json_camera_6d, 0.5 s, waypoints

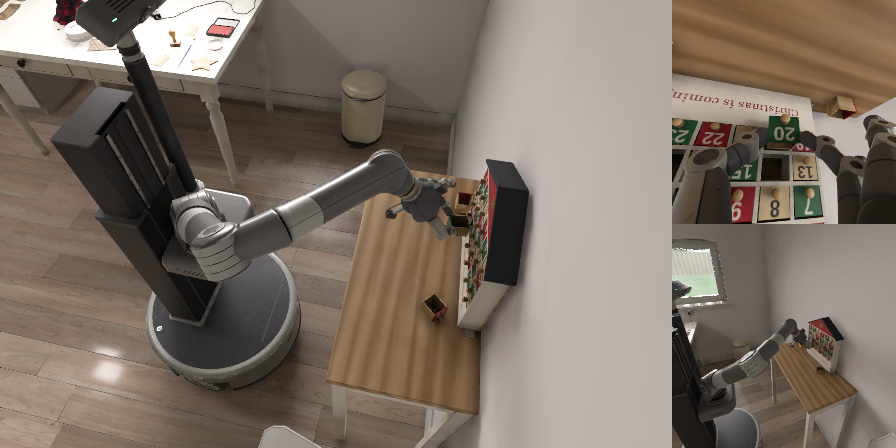R 299 -9 1135, 67 40 62, -2 -83 56, 41, tips 0 -33 176, 30 108 169, 0 31 178, -30 108 169. Base. Camera 1050, -1 -58 -81
{"arm": {"position": [0.299, -0.009, 1.135], "rotation": [-0.738, 0.389, 0.552, -0.022, -0.831, 0.556], "gripper": 0.041, "thumb": [0.000, -0.033, 0.176], "index": [0.030, 0.108, 0.169], "middle": [0.000, 0.031, 0.178], "ring": [-0.030, 0.108, 0.169]}, "base": [0.000, 0.000, 0.000]}

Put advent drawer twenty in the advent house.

{"arm": {"position": [0.306, -0.006, 1.132], "rotation": [-0.744, 0.378, 0.551, -0.022, -0.838, 0.545], "gripper": 0.026, "thumb": [0.000, -0.029, 0.175], "index": [0.030, 0.108, 0.170], "middle": [0.000, 0.026, 0.176], "ring": [-0.030, 0.108, 0.169]}, "base": [0.000, 0.000, 0.000]}
